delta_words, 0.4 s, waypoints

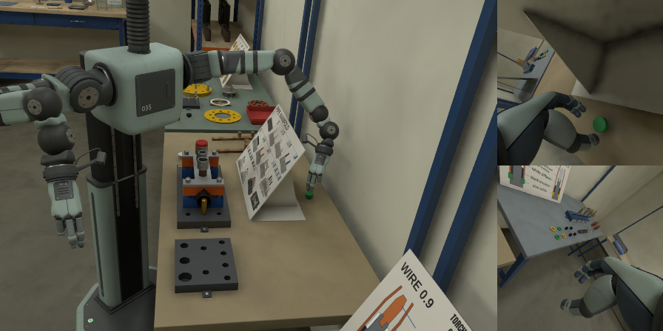R -312 558 703, 0 100 0, 40 0 -92, 40, tips 13 13 105, 20 66 106, 6 65 105, -9 34 55. L 293 746 1317, 3 100 8, 37 -9 93, 41, tips 12 -13 104, 20 -66 105, 5 -66 105, -8 -34 56. Base. Camera 808, 4 46 89, 100 -8 0

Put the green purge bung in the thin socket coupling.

R right 0t500500500i500500500m500500500r500500499 L left 3 down 29 away 1 tipaway 0 close 1t500500500i500500500m500500500r500500500 B500500500
